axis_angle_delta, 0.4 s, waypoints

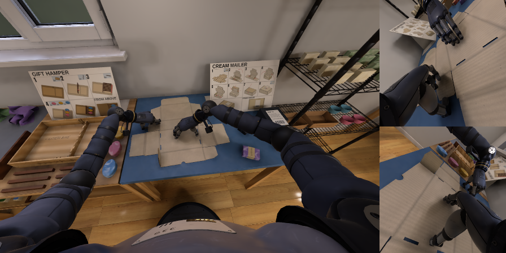R 519 -23 15, 3 3 -100, -3 100 3, 96, tips 14 -12 122, 21 106 124, 4 106 125, -13 107 122, -28 104 102. L 615 177 1, 21 -10 -97, -24 96 -15, 31, tips 15 -15 107, 16 -78 108, 6 -44 74, -10 -40 66, -22 -39 60. Base. Head -5 52. Camera 119 -7 609, 62 -5 -79, -9 -100 0

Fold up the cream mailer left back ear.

right position: -0.3 -0.2 -2.2; rotation: -0.76 0.65 0.00 2.5; gripper: 8.9; thumb: 0.5 0.4 0.1; index: 0.0 0.0 0.0; middle: -0.1 0.3 0.2; ring: 0.0 0.0 0.0; little: 0.0 0.0 0.0
left position: 0.3 -1.2 -0.8; rotation: -0.48 0.76 -0.44 0.6; gripper: 1.7; thumb: 0.2 -0.2 0.0; index: -0.1 0.0 0.0; middle: 0.0 0.0 0.1; ring: 0.0 -0.1 0.0; little: 0.1 0.1 0.0
base: 0.0 0.0 0.0
